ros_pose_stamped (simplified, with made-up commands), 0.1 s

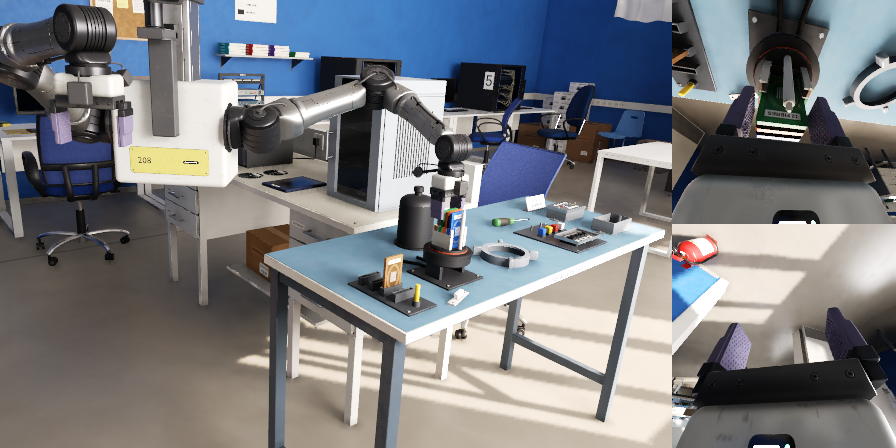R 590 31 418, 0 0 -100, 0 100 0, 94. L 93 745 179, 1 1 -100, -64 76 0, 66. Base. Camera 1516 450 575, -95 0 -30, -2 100 5
right_pose: {position: {x: 0.5904, y: 0.0315, z: 0.4180}, orientation: {x: 0.000, y: 1.000, z: 0.000, w: 0.000}}
right_gripper: {position: 0.0940}
left_pose: {position: {x: 0.0933, y: 0.7455, z: 0.1788}, orientation: {x: -0.343, y: 0.939, z: 0.000, w: 0.007}}
left_gripper: {position: 0.0661}
base: {forward: 0.0000, left: 0.0000, turn_left: 0.000}

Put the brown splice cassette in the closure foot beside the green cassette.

right_pose: {position: {x: 0.5901, y: 0.0314, z: 0.4178}, orientation: {x: 0.000, y: 1.000, z: 0.000, w: 0.000}}
left_pose: {position: {x: 0.0933, y: 0.7455, z: 0.1971}, orientation: {x: -0.343, y: 0.939, z: 0.000, w: 0.007}}
base: {forward: 0.0000, left: -0.0001, turn_left: 0.000}
